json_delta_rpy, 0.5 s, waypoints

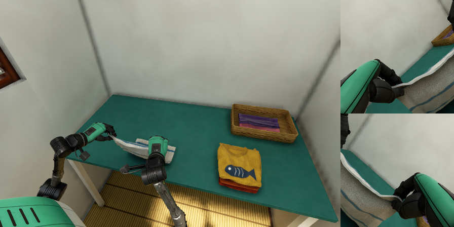R 588 -119 1066, 53 17 -83, 79 27 56, 0, tips 16 44 122, 21 58 125, 4 56 124, -12 53 122, -28 55 109. L 594 109 1068, 53 -17 -83, -79 26 -56, 0, tips 16 -39 126, 22 -55 126, 4 -55 127, -13 -47 121, -28 -49 109. Base. Camera 146 -350 1651, 74 26 -62, 31 -95 -4

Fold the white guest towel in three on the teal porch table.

{"right": {"position": {"x": 20.7, "y": -0.4, "z": 1.3}, "rotation": {"roll": -0.3, "pitch": 0.7, "yaw": 0.0}, "thumb": {"thumb_x": 1.2, "thumb_y": 15.9, "thumb_z": -7.1}, "index": {"index_x": -0.6, "index_y": -12.7, "index_z": -4.9}, "middle": {"middle_x": 0.2, "middle_y": -3.5, "middle_z": -1.5}, "ring": {"ring_x": 0.0, "ring_y": 0.4, "ring_z": 0.0}}, "left": {"position": {"x": 21.5, "y": 0.4, "z": 2.2}, "rotation": {"roll": 0.3, "pitch": 0.7, "yaw": 0.0}, "thumb": {"thumb_x": 0.6, "thumb_y": -14.9, "thumb_z": -5.1}, "index": {"index_x": -0.9, "index_y": 7.8, "index_z": -2.9}, "middle": {"middle_x": 0.7, "middle_y": 7.0, "middle_z": -2.9}, "ring": {"ring_x": 0.0, "ring_y": 0.2, "ring_z": -0.1}, "little": {"little_x": -0.4, "little_y": -0.6, "little_z": -0.1}}}
